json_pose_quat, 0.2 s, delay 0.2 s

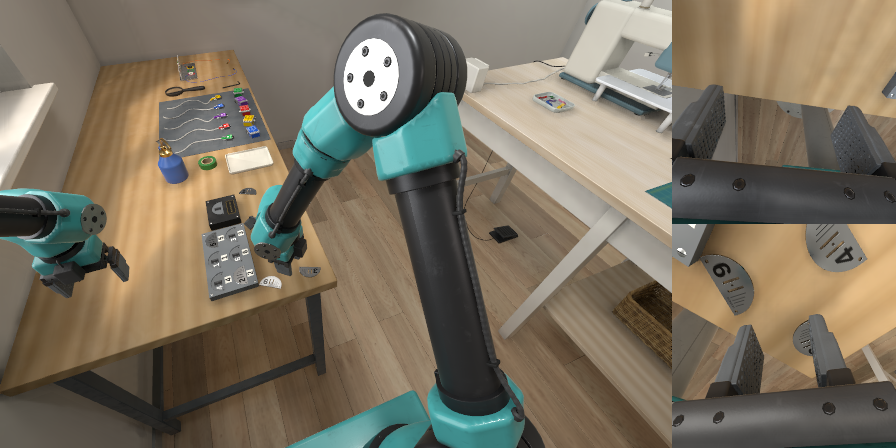R 517 -83 53, 1 2 -100, 77 -63 0, 42. L 548 307 150, 0 0 -100, 0 -100 0, 94. Camera 44 -29 700, 63 -24 -74, -36 -93 0
{"right": {"position": [0.517, -0.083, 0.053], "rotation": [0.005, -0.904, -0.428, -0.010], "gripper": 0.042}, "left": {"position": [0.548, 0.307, 0.150], "rotation": [0.001, 1.000, 0.000, 0.000], "gripper": 0.094}}

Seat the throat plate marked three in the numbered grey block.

{"right": {"position": [0.507, -0.123, 0.038], "rotation": [0.000, -0.835, -0.551, 0.001]}}
